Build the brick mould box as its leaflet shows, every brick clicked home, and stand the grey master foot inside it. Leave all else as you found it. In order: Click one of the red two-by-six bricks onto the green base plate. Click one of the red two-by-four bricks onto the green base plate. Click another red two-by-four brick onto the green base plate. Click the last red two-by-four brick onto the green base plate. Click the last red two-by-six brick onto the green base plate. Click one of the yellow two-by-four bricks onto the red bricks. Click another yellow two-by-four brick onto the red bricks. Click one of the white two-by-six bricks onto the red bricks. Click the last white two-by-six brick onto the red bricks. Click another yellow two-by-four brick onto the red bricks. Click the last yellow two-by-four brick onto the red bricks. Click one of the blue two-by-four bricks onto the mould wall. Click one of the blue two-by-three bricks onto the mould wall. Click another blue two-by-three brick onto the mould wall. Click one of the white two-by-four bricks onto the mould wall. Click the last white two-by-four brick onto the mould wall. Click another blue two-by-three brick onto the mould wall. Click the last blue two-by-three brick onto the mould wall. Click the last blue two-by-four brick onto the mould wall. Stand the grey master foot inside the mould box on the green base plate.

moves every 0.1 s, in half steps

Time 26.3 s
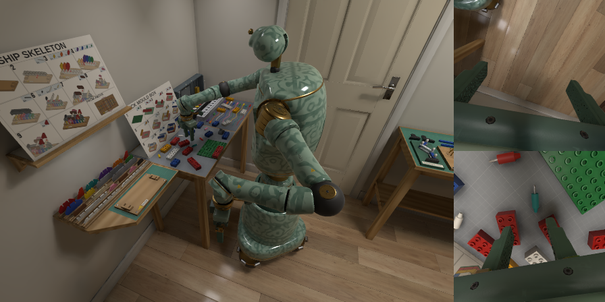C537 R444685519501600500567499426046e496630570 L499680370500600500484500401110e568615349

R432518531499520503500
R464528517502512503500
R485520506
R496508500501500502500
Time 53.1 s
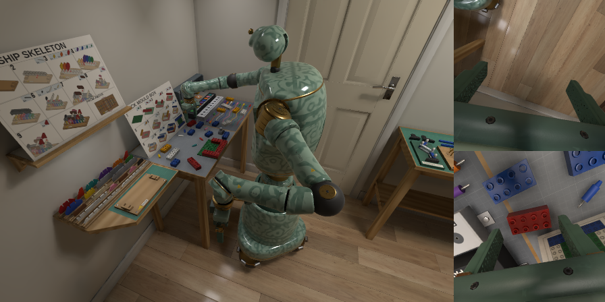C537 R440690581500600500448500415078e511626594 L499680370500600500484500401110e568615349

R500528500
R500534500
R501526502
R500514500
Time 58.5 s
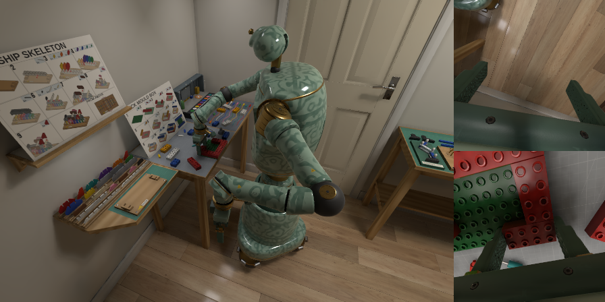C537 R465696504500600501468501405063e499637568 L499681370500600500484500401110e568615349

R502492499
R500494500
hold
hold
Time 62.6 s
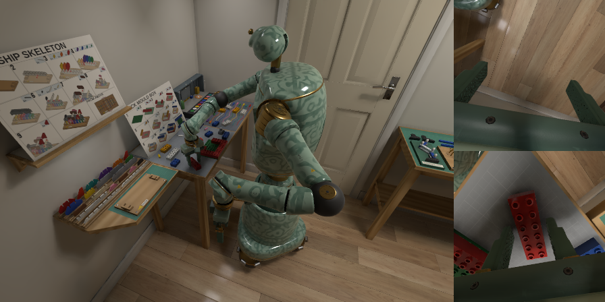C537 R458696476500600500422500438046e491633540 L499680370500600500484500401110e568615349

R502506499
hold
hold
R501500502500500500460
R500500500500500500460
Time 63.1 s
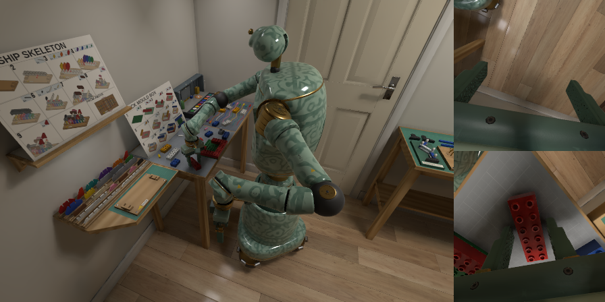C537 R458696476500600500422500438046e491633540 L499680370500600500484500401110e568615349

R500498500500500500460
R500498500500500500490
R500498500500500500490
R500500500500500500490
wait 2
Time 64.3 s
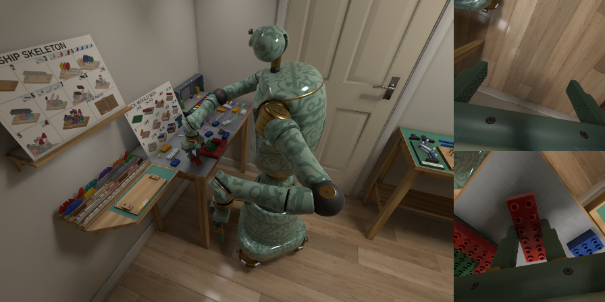C537 R459689478499600500425499434031e490630543 L499680370500600500484500401110e568615349

R515454545499446498500
R516468551502434499500
R516480551502432499500e510504548
R515488549502432499500
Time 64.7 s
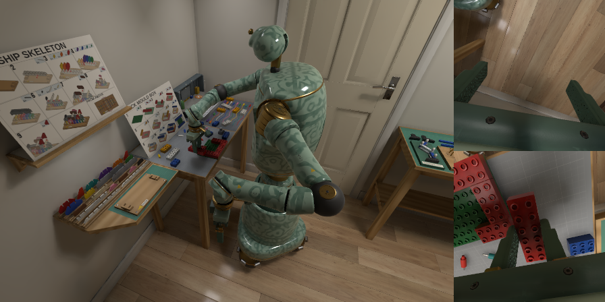C537 R461683488499600500459499409031e490628555 L499680370500600500484500401110e568615349

R514494547502432499500
R515496545502432499500
R515498545500432500500
R514498543500432500500e521516539
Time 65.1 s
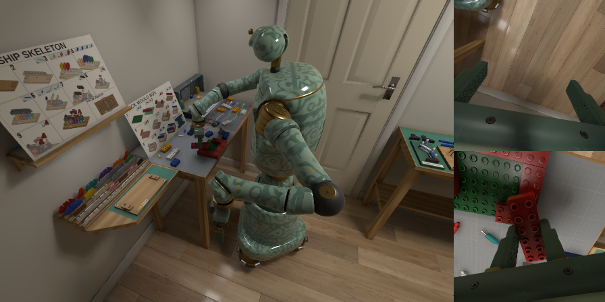C537 R465682499499600499516499401031e494630565 L499680370500600500484500401110e568615349

R512500544502432499500e523516535
R515502545502432499500
R515500545500432500500
R514502547500434500500
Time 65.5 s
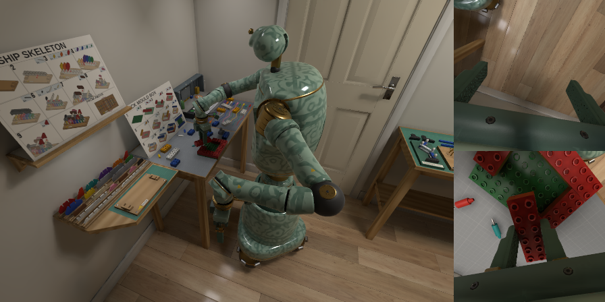C537 R467682508500600499558500419031e499633573 L499680370500600500484500401110e568615349

R513504550502432499500
R516508551502434499500e534518538
R516510551500440500500
R513516541501456502500
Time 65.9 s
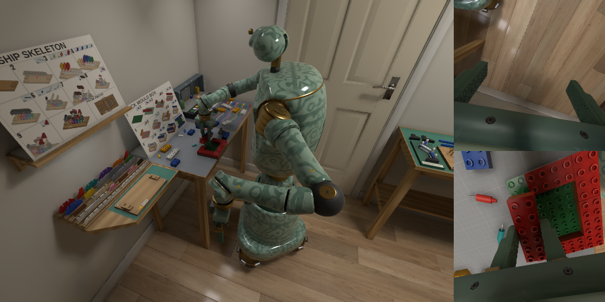C537 R471684519500600499590499456031e507636582 L499680370500600500484500401110e568615349

R508518525501476502500
R504512511502490499500
hold
hold
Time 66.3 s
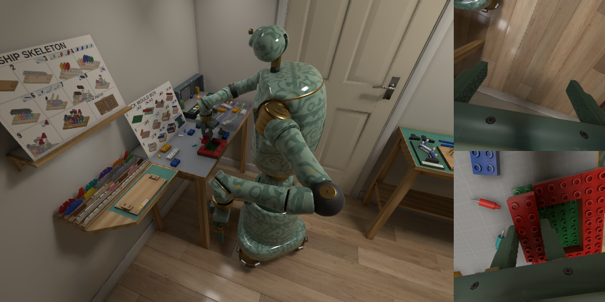C537 R472687522500600500594500467031e510638584 L499680370500600500484500401110e568615349

R500498504500498500500
R500500507
R500508507500498500500
R500518504
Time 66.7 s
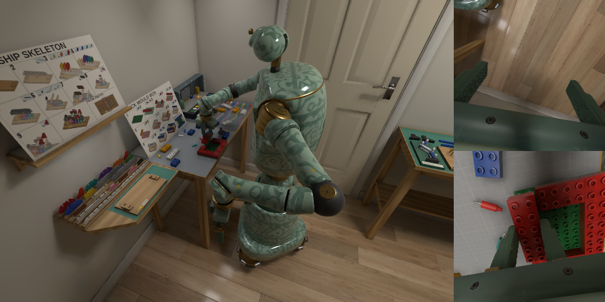C537 R471688524500600500595500468031e510638585 L499680370500600500484500401110e568615349

R501526502
R503530498
R502524496
R502516496
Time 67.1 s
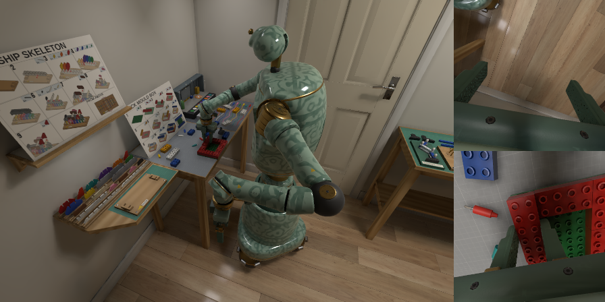C537 R472693523500600500595500468031e512642584 L499680370500600500484500401110e568615349

R501508497
R502506499
R500510500
R500516500
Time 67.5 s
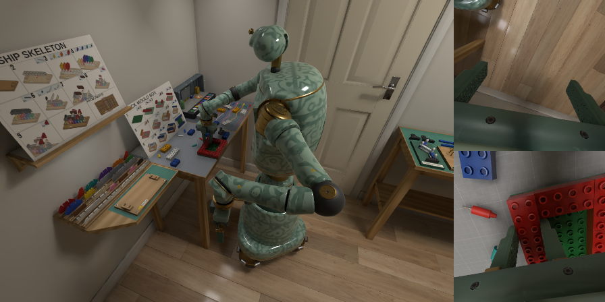C537 R472694523500600500595500468031e512642583 L499680370500600500484500401110e568615349

R500522500
R500526500
R501526502500500500500
R501518502
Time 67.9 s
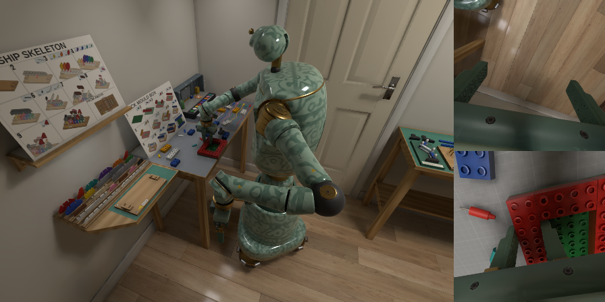C537 R472696523500600500595500468032e513643583 L499680370500600500484500401110e568615349

R501506502
R501496502
hold
R502496499
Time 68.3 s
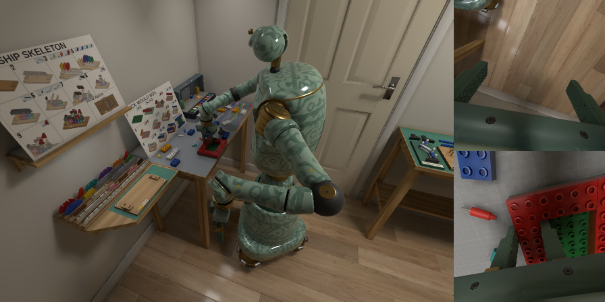C537 R472696523500600500595500468031e513643583 L499680370500600500484500401110e568615349

hold
hold
R500498500500500500510
hold
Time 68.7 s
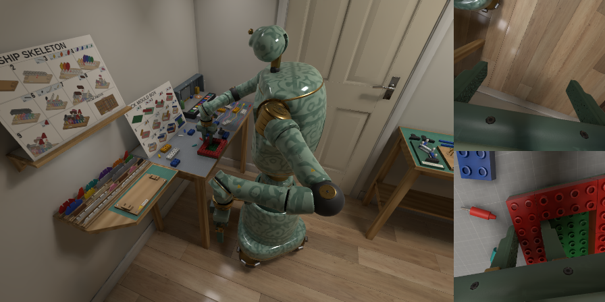C537 R472695523500600501595500468031e513643583 L499680370500600500484500401110e568615349

hold
hold
R501494502
R502470503
R504444511497506499535e495474519
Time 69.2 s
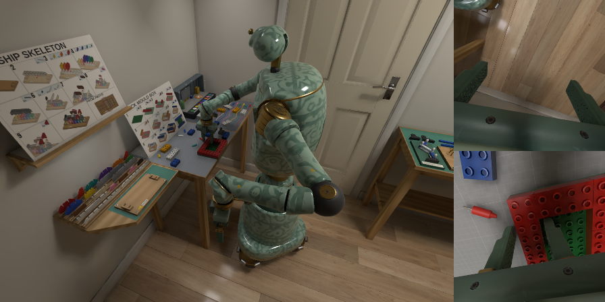C537 R472694523500600501595500468041e512641584 L499680370500600500484500401110e568615349

R511436549496526500500
R519444587495546503500
R524466611493560504500
R525488620493566504500
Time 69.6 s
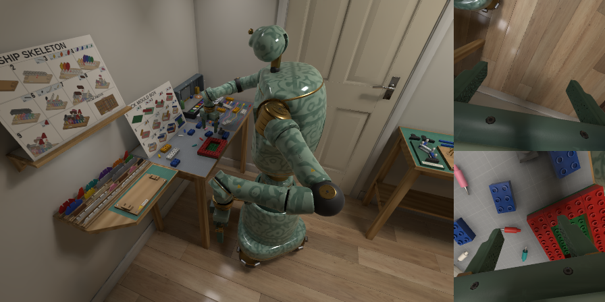C537 R475681540497600497581500441076e521632599 L499680370500600500484500401110e568615349

R523498617494566506500
R521500611495566508500
R521500606495566508500
R520500604497566506500
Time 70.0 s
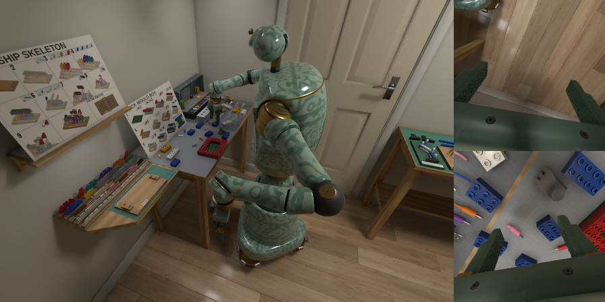C537 R480681565490599495541500409076e542624612 L499680370500600500484500401110e568615349

R520498600498566508500
R518498596500566507500
R518500594500566507500
R518500594501566509500
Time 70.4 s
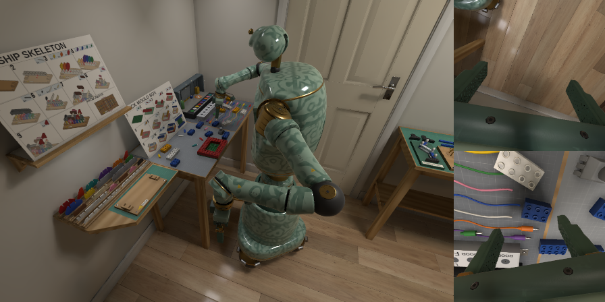C537 R484681586483599501491500400076e557613617 L499680370500600500484500401110e568615349

R519498595503566510500
R519498595504564507500
R520498597504566507500
R519498595505566509500
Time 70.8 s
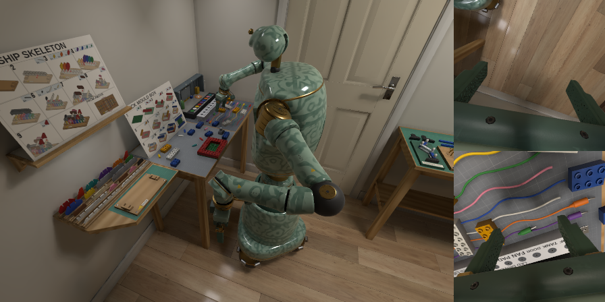C537 R487681605481597511449500414076e565604619 L499680370500600500484500401110e568615349

R521498594506566506500
R523498598508566505500
R522498601506566503500
R525500601504564502500
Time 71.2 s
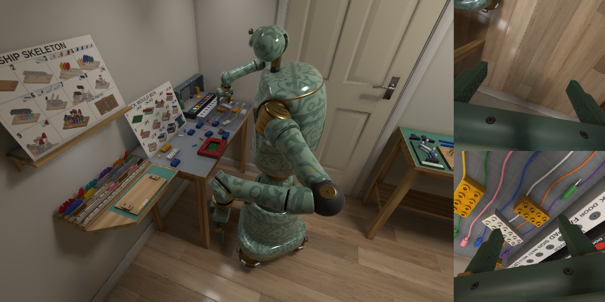C537 R493681630487596526410500456076e567602619 L499680370500600500484500401110e568615349

R526500603501564502500
R528498606500566500500
R530498613502566499500
R528500618502564499500
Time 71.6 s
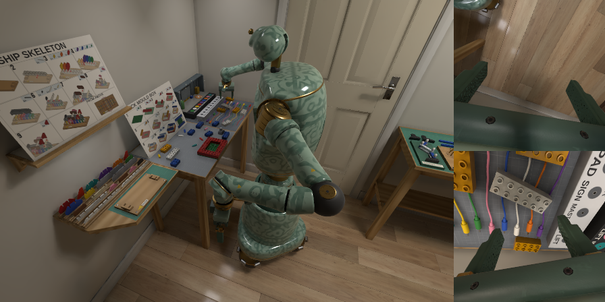C537 R499681654502596529400500505076e564605618 L499680370500600500484500401110e568615349

R528508618500560500500
R526518608501552502500
R518530570503536501500
R508536533502518499500
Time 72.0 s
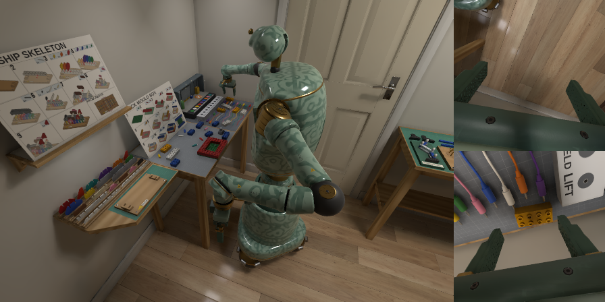C537 R504684675512596526409500541076e552615616 L499680370500600500484500401110e568615349

R501524513
R498508504
hold
hold
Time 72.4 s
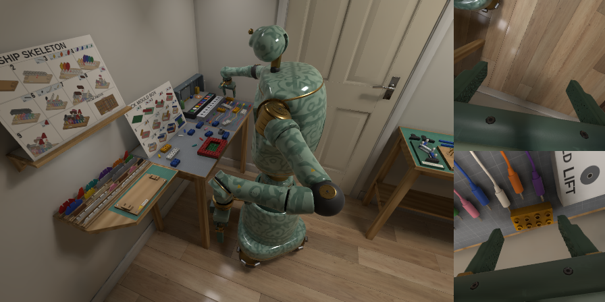C537 R504688677513596526411500545076e549618615 L499680370500600500484500401110e568615349

hold
R500508504
R501518509
R500528512
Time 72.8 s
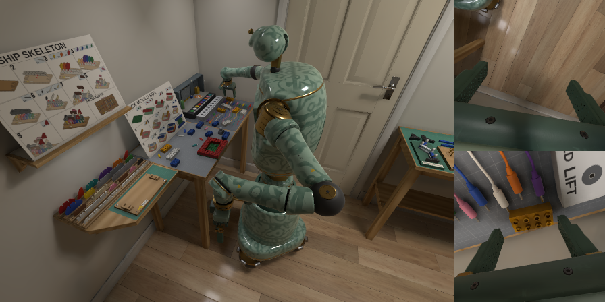C537 R505690678514596526411500545076e547619615 L499680370500600500484500401110e568615349

R504534511500502500500
R504528507
R502518503
hold
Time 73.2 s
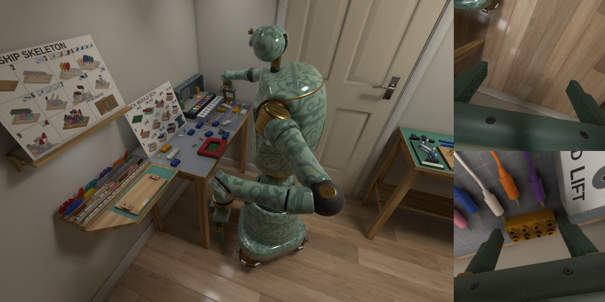C537 R505696680514596526411500546076e542623613 L499680370500600500484500401110e568615349

R501502502
hold
R500498500500500500460
R500498500500500500460
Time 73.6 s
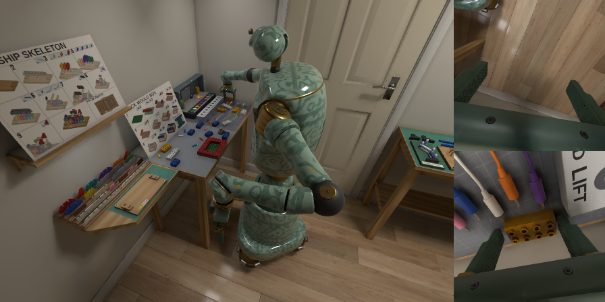C537 R505696680514595526411500546063e542623612 L499680370500600500484500401110e568615349

R500498500501500502460
R500500500501500502490
R500500500500500500490
R500500500499500498490
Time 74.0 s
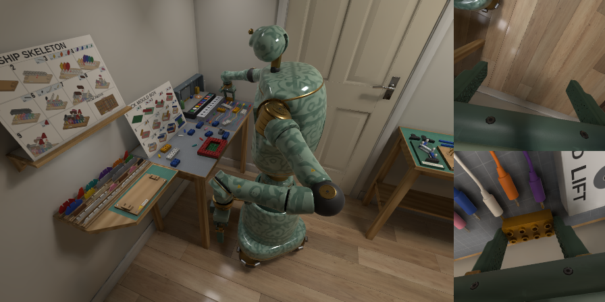C537 R505696680513595527411500546063e542623612 L499680370500600500484500401110e568615349

hold
hold
hold
hold
hold
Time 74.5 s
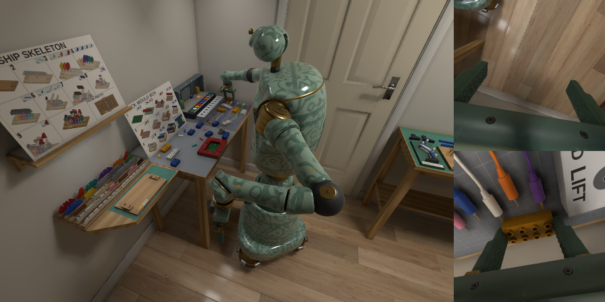C537 R505696680514595526411500546063e541623612 L499680370500600500484500401110e568615349

R500470493
R498442485501496502500
R491432461501484502500
R486432436500472500500
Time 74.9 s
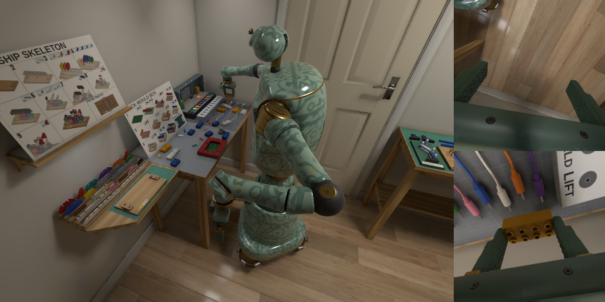C537 R504685675511595529407499538063e552617616 L499680370500600500484500401110e568615349

R480448412497460499500
R474470390497452499500
R471488376497444499500
R470496371497440499500
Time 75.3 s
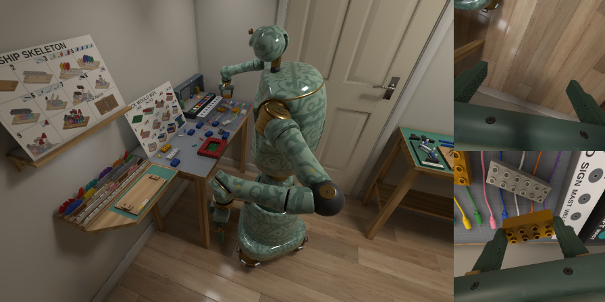C537 R498679651500595531400499501063e565605619 L499680370500600500484500401110e568615349

R472500375497438499500
R471502376499434498500
R472500382499434498500
R473500384499434498500
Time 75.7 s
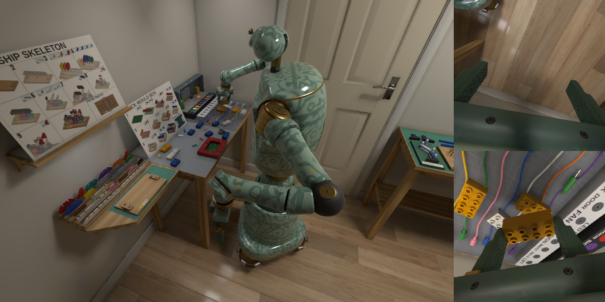C537 R492679624486595527411500454063e567601619 L499680370500600500484500401110e568615349

R472500386498434501500
R473500388498434501500
R475500391500434500500
R475502391500434500500
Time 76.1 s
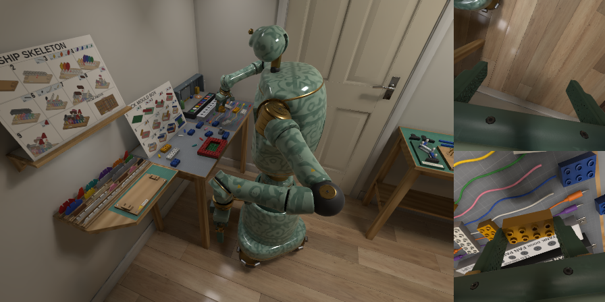C537 R487679603476595518440500420063e565606618 L499680370500600500484500401110e568615349

R475500391500436500500e467536496
R475500391499436498500
R477500390499434498500
R479500389498434501500
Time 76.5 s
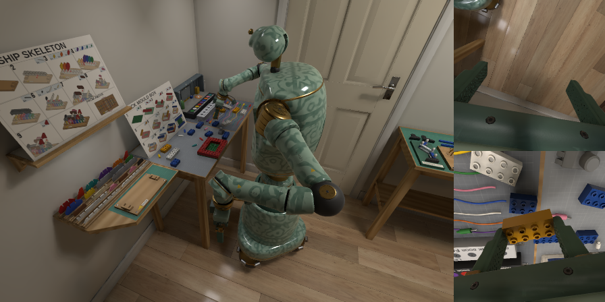C537 R482679578471596504486500401063e557615617 L499680370500600500484500401110e568615349

R480500391498436501500
R479500389500436500500
R479500387500438500500
R478500385500438500500
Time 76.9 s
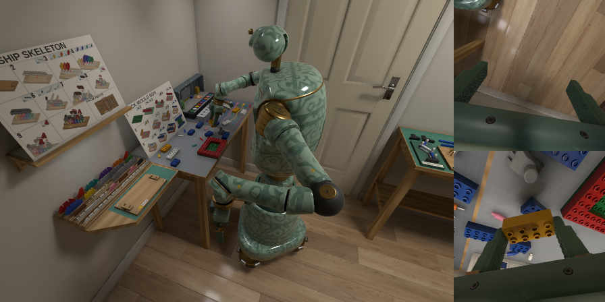C537 R477679553472596490535500406063e543628611 L499680370500600500484500401110e568615349

R478498381500436500500
R479498375500436500500
R478500376500440500500
R477500374498442501500
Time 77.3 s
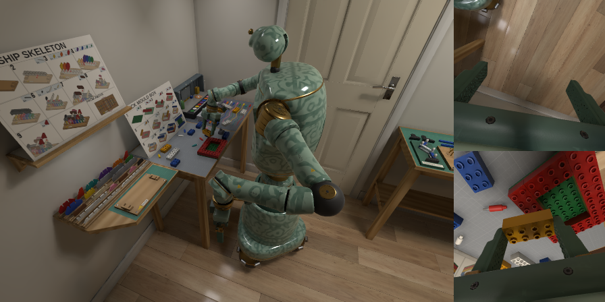C537 R472679523482596477578500438063e524637597 L499680370500600500484500401110e568615349

R478506376497446499500
R479516382500454500500
R485524409500466500500
R491530445498480501500
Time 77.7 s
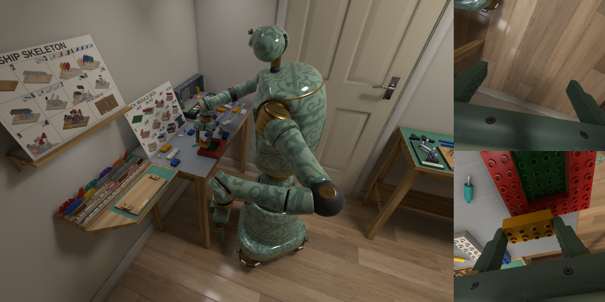C537 R468683500490596473594500466063e509642579 L499681370500600500484500401110e568615349

R496526477498492501500
R500512496
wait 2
R501500502
hold
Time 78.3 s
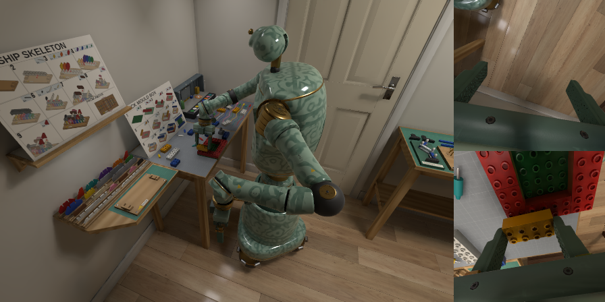C537 R467686498491596472595500468063e508644576 L499680370500600500484500401110e568615349

R501500502
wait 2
R500502500
R501506502
R501510502
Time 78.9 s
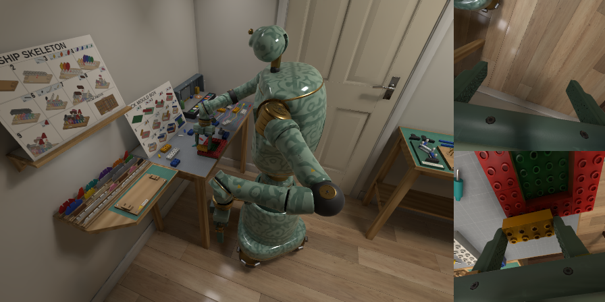C537 R467686498491596472595500467063e509644576 L499680370500600500484500401110e568615349

R501512502
R500512500
R500508500
R500506500
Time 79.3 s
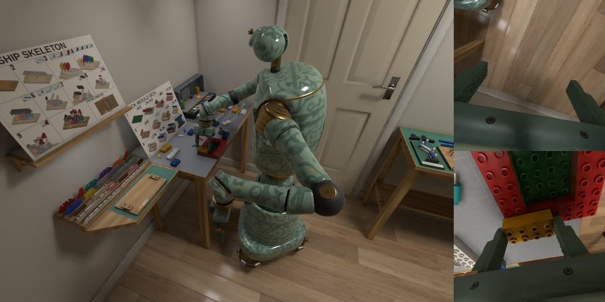C537 R468689499491595472595500468063e510646576 L499680370500600500484500401110e568615349

R502512499
R501518497502500499500
R499522498
R499522498
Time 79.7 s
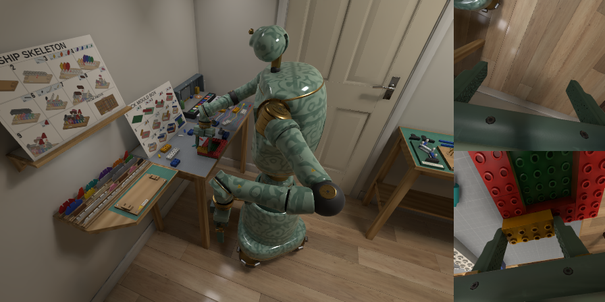C537 R468690498491596472595500468063e510646575 L499680370500600500484500401110e568615349

R499520498
R500514500
R501504502
R501494502
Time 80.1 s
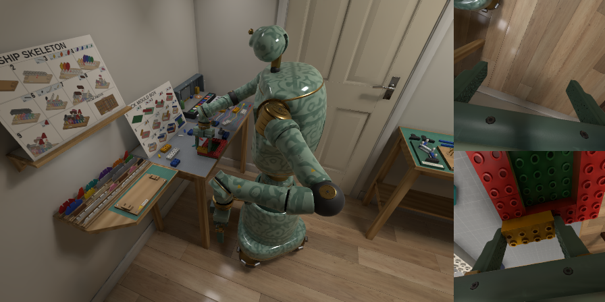C537 R468691498493596472595498468063e510646575 L499681370500600500484500401110e568615349

R501492502
hold
hold
hold
R501498502500500500510
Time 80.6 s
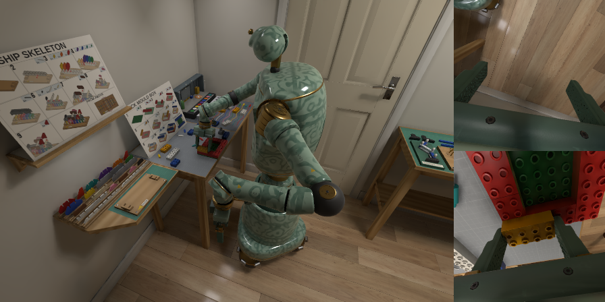C537 R468690498491596472595500467063e510646576 L499680370500600500484500401110e568615349

hold
hold
hold
R500486500
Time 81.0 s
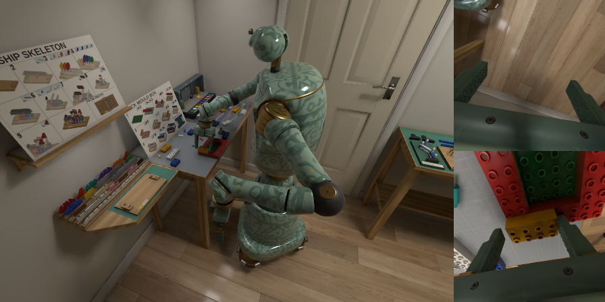C537 R468690499491596472595500467073e510646576 L499680370500600500484500401110e568615349

R500460500e490486503
R505448525500494500473
R514454566502484499500
R519468603505474497500
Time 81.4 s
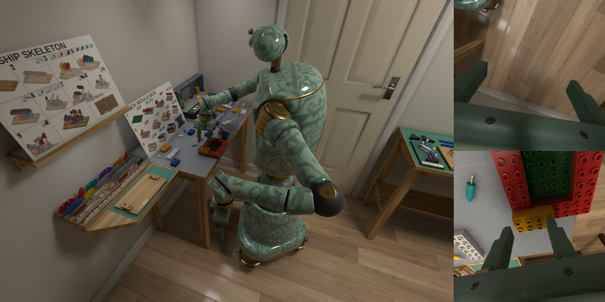C537 R469681505492596472596500473046e510641582 L499681370500600500484500401110e568615349

R522486619506468499500
R522498624508464498500
R524500627509462499500e564476565
R523500626509460499500
